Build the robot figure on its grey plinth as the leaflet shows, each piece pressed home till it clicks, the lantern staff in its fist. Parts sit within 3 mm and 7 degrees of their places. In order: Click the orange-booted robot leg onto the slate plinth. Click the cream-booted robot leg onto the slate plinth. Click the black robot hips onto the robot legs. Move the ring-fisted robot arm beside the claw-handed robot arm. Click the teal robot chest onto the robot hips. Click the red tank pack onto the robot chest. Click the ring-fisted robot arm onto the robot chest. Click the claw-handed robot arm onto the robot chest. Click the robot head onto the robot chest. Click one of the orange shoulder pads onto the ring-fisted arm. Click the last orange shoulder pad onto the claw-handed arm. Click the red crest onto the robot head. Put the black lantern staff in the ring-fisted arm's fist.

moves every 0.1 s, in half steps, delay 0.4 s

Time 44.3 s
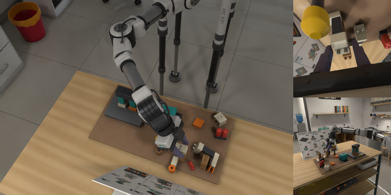C556 R524736351547586481538499592043e469694448

R475468521483468506500
R477478526477456509500
R479488530476450509500
R482492531474450510500
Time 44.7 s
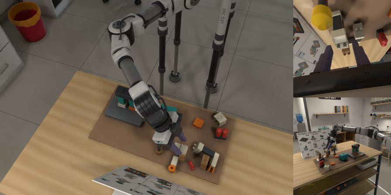C556 R520729353547586481533502594043e467690450

R484494532474450510500
R485496529474448510505
R487498528473448508500
R487498528473450508500
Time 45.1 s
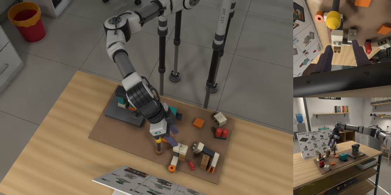C556 R516726359547586482500521598043e463691455

R489498528474450510500
R488500526474450510505
R490502525473448508500
R488502526473448508500
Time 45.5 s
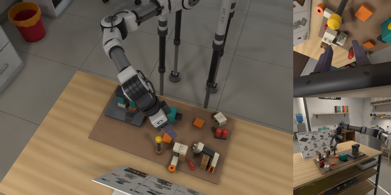C556 R513725365548586482463538585048e459694460

R490500525474450510500
R490500525472450511504
R491502527471448509500e490522520
R491504527473448508500e492526520
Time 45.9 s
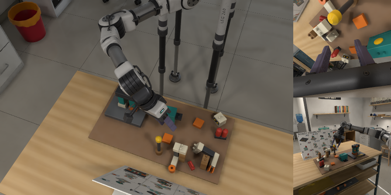C556 R510725370548586483433549556053e456697464

R490504525473450508500e493522517
R490502525473450508500e492516520
R491504527473450508500e493522519
R491504527473450508500e493520519
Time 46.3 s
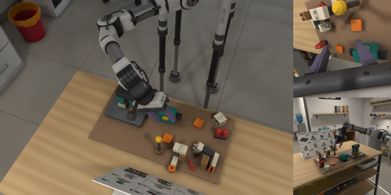C556 R508725376548586483416551517057e454701469

R491506527473450508500
R491506527473450508508
R491506528473448508500
R490508529473448508500
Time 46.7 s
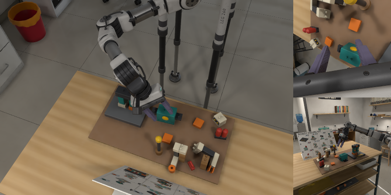C556 R506726381549586484414545476057e453705473

R490508529473450508500
R492510530471450509500
R493514532471450509500
R496518533473450508500
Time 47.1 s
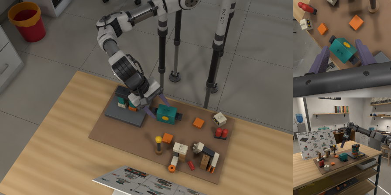C556 R504728387549586485428531438061e451709478

R498520528477456507500
R502522519482466504500
R506520508488478503500
R507516501495488503500
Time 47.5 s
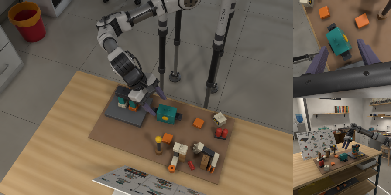C556 R503730393549586485450513414065e450713482

R506510499498494501500
R504506498
R502504499
R500502500
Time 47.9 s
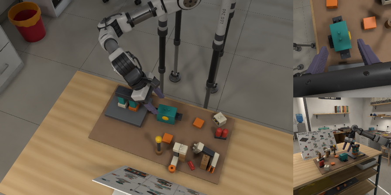C556 R503734396549586485471501404065e451718485

hold
hold
R506512499
R513526496
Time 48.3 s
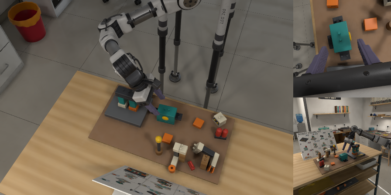C556 R504735396550586486472500404065e451719485

R523542493
R530552493
R528546493
R519532493498502501500
R509520496
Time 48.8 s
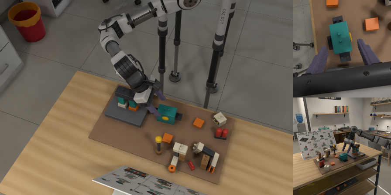C556 R506739396550586486472501404065e452721485

R506512499
hold
hold
R500500500500500500460
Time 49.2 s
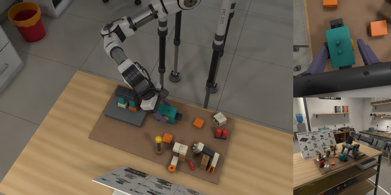C556 R510747394550586485471500404065e453725484

R500500500500500500460
R500500500500500500460
R500500500500500500460
R500500500500500500490
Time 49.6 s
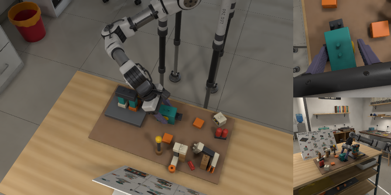C556 R511748394549586485471500404065e453726485

R500500500500500500490
R499500498500500500490
hold
R500500500
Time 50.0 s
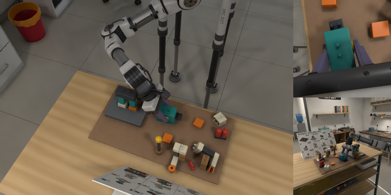C556 R511748394549586485471500404048e453726485

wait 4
R500488500503502501500e502498495
R498474501504504500500
R494466501511516504500
R488462503518528505500
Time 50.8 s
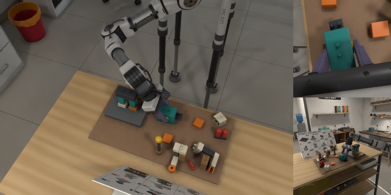C556 R511748394549586485471500404048e453726484

R483458506524538509500
R479456508527546509500
R477456509528550511500
R477460509528552511500
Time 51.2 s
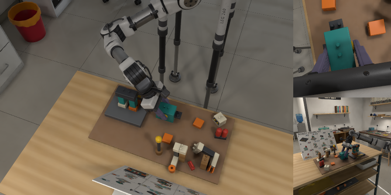C556 R510742394546588486460506408048e452721482

R477462507526552512500
R477464507524554513500
R476466509522554514500
R477468509520554515500
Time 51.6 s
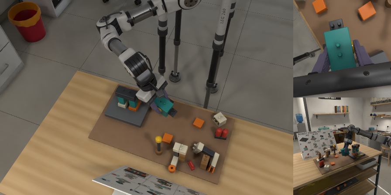C556 R506734396536593489434517427048e451712481

R477468509518554516500
R477468507517556516500e500416504
R475468508515556517500e503418505
R476468509513556518500e507432501
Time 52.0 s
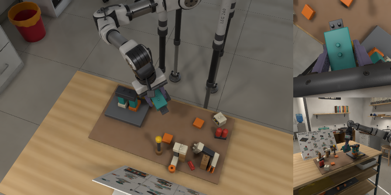C556 R501726398522597494408519466048e449697479

R477470509510556517500e511428504
R477470507510556517500e515414508
R476470509507556519500e517424507
R476470509505556520500
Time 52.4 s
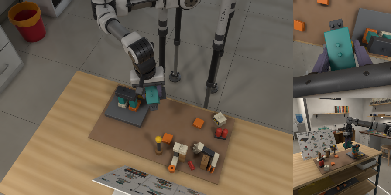C556 R496720400509600499401509507048e450682479

R473470508503556521500
R473470508503556521500
R474472510500556522500e513470498
R472472511497556521500
